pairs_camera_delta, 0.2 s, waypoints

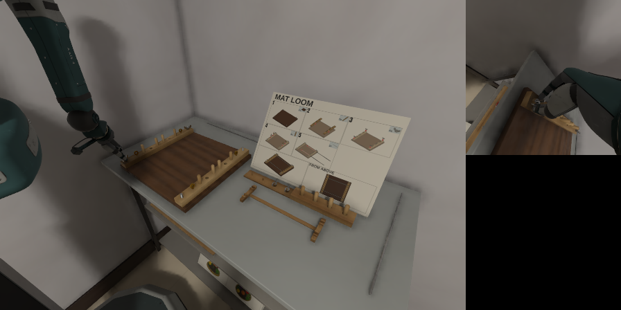R -434 6 836, 42 68 61, -57 -32 76, 7, tips 15 31 125, 16 62 125, 6 44 74. Base. Camera 526, -4 -82 -57

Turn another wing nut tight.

position x=+1 y=+1 z=+2 rotation rx=-2.3 ry=+3.2 rz=+7.0 grip=+1 thumb thumb_x=+1 thumb_y=+0 thumb_z=+0 index index_x=+0 index_y=+0 index_z=+0 middle middle_x=+0 middle_y=+0 middle_z=+0
